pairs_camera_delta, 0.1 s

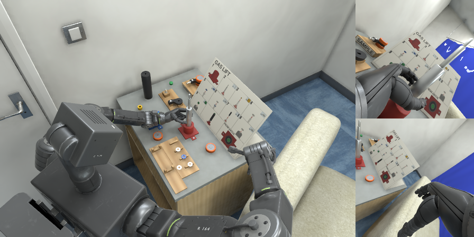R 268 148 943, 1 65 76, 56 -63 53, 81, tips 13 -10 103, 18 89 104, 3 90 105, -11 90 102, -24 88 86. L 49 -1 1334, 87 37 -32, -49 69 -54, 43, tips 13 -12 104, 20 -67 106, 5 -67 105, -8 -34 54, -18 -33 49. Base. Camera 1865, -1 -64 -77

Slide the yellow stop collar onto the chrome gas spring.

R: position x=+0 y=+0 z=+0 rotation rx=+0.0 ry=+0.0 rz=+0.0 | L: position x=-2 y=-1 z=+0 thumb thumb_x=+0 thumb_y=+0 thumb_z=+0 index index_x=+0 index_y=+0 index_z=+0 middle middle_x=+0 middle_y=+0 middle_z=+0 ring ring_x=+0 ring_y=+0 ring_z=+1 little little_x=+0 little_y=+0 little_z=+1 | base forward=+0 left=+0 turn_left=+0.0
